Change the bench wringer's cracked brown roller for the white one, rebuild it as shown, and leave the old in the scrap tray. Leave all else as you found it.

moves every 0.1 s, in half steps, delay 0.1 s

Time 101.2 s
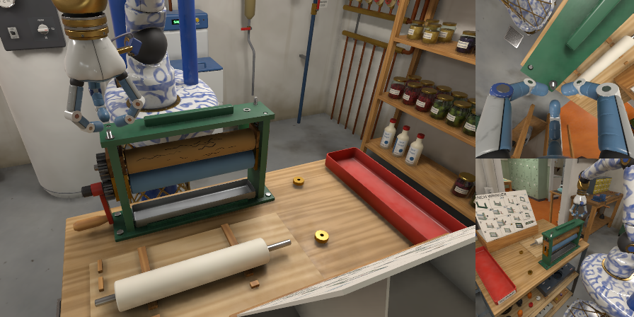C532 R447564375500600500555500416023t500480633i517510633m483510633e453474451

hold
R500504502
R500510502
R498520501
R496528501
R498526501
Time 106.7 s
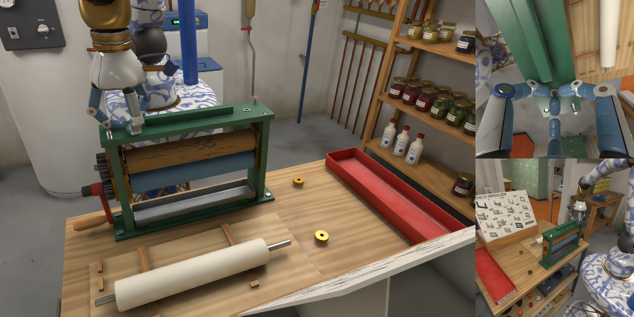C532 R452571384500600500462500407019t500481632i515508632m485509632e453472457

hold
Rt500500501
hold
Rm498501501
Rt500501500
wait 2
R500494500
R500484500
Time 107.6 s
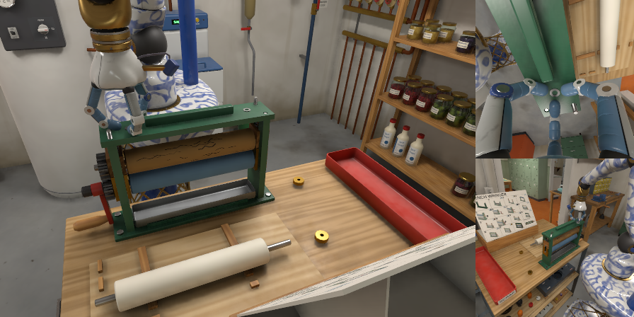C532 R452570384500600500462500407023t500480632i517510632m483510632e453472457

R498468500m500499500
R504456501500496500500m501499500
R525448508500476500500
R550444516500456500500
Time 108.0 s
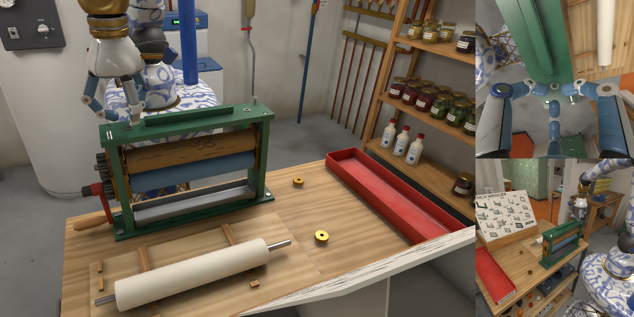C532 R452564384500600500463500407024t500480633i517510633m482510633e450471460

R569448521500446500500
R579454524502444500500
R583458525502444500500
R581464524500446500500
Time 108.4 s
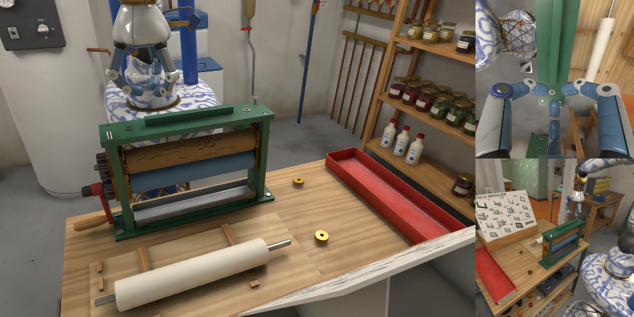C532 R466553389500600500500500400023t500480633i517510633m483510633e446469465

R565484520500452498500
R544508515502460499500
R521518505502476500500
R506516501500492500500
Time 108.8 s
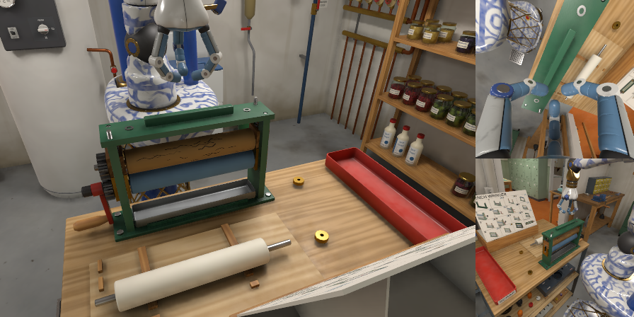C532 R480549394500600500536500407023t500480633i517510633m483510633e447469466

R500508500
hold
R500500500
hold
Rt500499500m500501500
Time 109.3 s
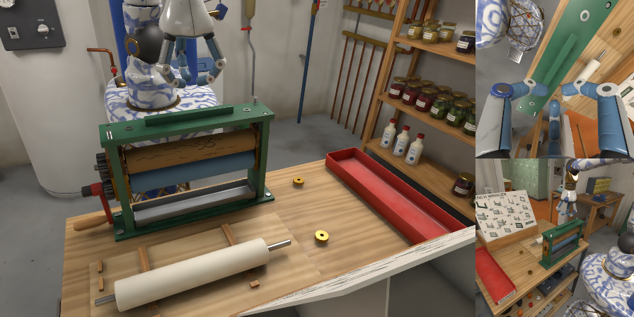C532 R481551394500600500539500408023t500480633i517510633m483510633e448470466

Rt500492506i506504506m494504506
Rt500477514i523513515m477513515
Rt500458515i538522515m462522515
Rt500451508i544526507m456526507
Rt500463500i533519499m467519499
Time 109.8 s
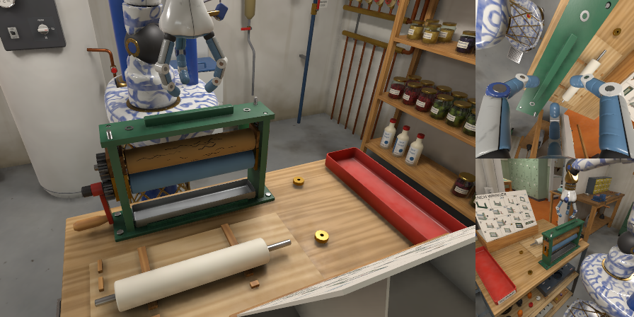C532 R481551394500600500539500408090t500447649i546527649m454527649e448470466

Rt500480497
hold
hold
hold
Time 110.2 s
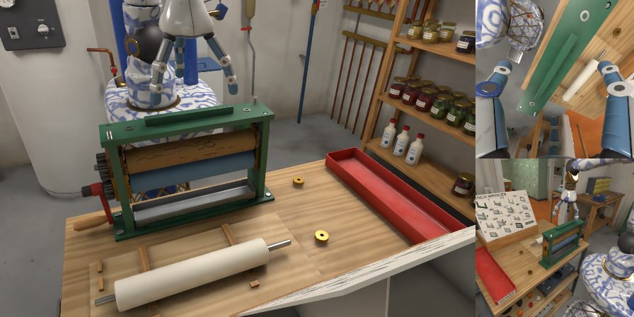C532 R481551394500600500539500408142t500419647i571541647m429541647e448470466

Rt500505500i496498499m503498499
Rt500515503i488493503m511493503
Rt500518505i477486506m523486506
Rt500518503i477486504m523487504
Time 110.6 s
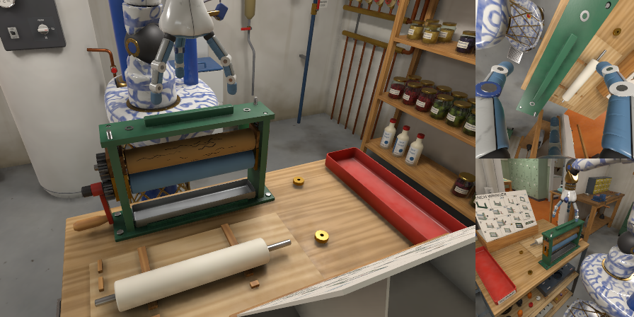C532 R481551394500600500539500408129t500428649i563537648m436537648e448470466

Rt500513501i477486502m524487502
Rt500508499i477487499m524487499
Rt500508499i480489499m520488499
Rt500510498i482490498m518489498
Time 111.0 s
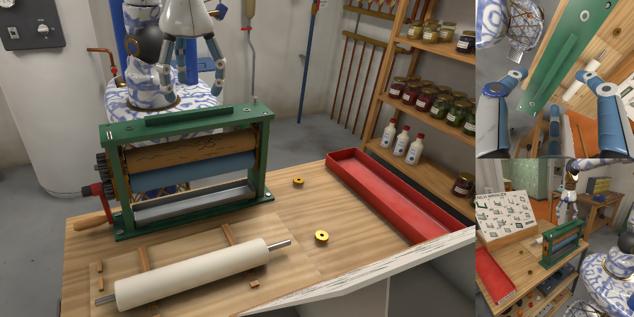C532 R481551394500600500539500408073t500445650i534519651m466520651e448470466

Rt500513496i484491497m517490497
Rt500509497i484491497m516491496
Ri487493497m512493497
hold
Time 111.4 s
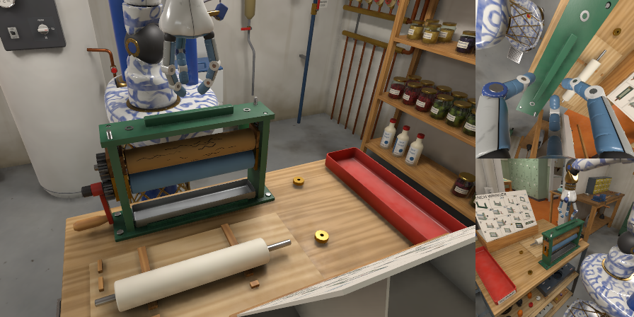C532 R481551394500600500539500408037t500458647i517509649m484509649e448470466

Rm504498499
hold
hold
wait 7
R500510500
